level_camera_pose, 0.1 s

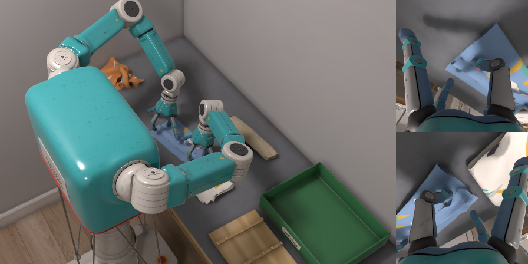R 26 1455 1131, -21 95 -22, -74 -30 -60, 50, tips 0 -32 123, 96 0 109, 0 32 123, -96 0 108. L -113 1457 1281, -22 96 -19, 74 29 60, 50, tips 0 32 123, 92 0 112, 0 -32 123, -96 0 109. Base. Camera 1484, 1 76 65, 100 -2 0
R506864533479595478426470440050t500500500i500500500m500500500r500500500 L472864570478596481574529560050t500500500i500500500m500500500r500500500 B500500500

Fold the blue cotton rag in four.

R506864533480595478426470440050m500500499r500500501 L471864570478596481574529560051t500500501i504500497m500499500r499500499
